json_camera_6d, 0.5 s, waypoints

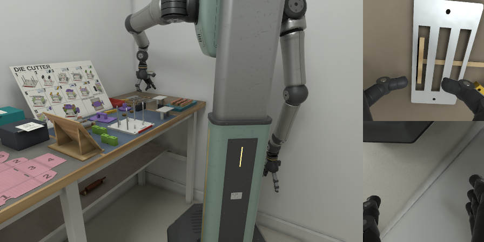R 514 356 1326, 3 94 35, -22 -33 92, 126, tips 0 -75 145, 23 74 147, 0 74 147, -23 74 147. L -258 -203 1541, -2 95 33, -49 27 -83, 44, tips 0 34 130, 23 -100 131, 0 -28 130, -23 -102 129. Base. Camera 1207, 2 -94 -34
{"right": {"position": [0.514, 0.356, 1.326], "rotation": [-0.975, 0.106, -0.195, -0.219, -0.335, 0.917], "gripper": 0.126, "thumb": [0.000, -0.075, 0.145], "index": [0.023, 0.074, 0.147], "middle": [0.000, 0.074, 0.147], "ring": [-0.023, 0.074, 0.147]}, "left": {"position": [-0.258, -0.203, 1.541], "rotation": [0.869, 0.177, -0.461, -0.494, 0.274, -0.825], "gripper": 0.044, "thumb": [0.000, 0.034, 0.130], "index": [0.023, -0.100, 0.131], "middle": [0.000, -0.028, 0.130], "ring": [-0.023, -0.102, 0.129]}, "base": [0.000, 0.000, 0.000]}

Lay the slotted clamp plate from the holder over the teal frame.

{"right": {"position": [0.514, 0.356, 1.326], "rotation": [-0.975, 0.106, -0.195, -0.219, -0.334, 0.917], "gripper": 0.126, "thumb": [0.000, -0.075, 0.145], "index": [0.023, 0.074, 0.147], "middle": [0.000, 0.074, 0.147], "ring": [-0.023, 0.074, 0.147]}, "left": {"position": [-0.260, -0.158, 1.558], "rotation": [0.869, 0.176, -0.461, -0.494, 0.273, -0.826], "gripper": 0.044, "thumb": [0.000, 0.031, 0.129], "index": [0.023, -0.103, 0.129], "middle": [0.000, -0.031, 0.130], "ring": [-0.023, -0.102, 0.129]}, "base": [0.000, 0.000, 0.000]}
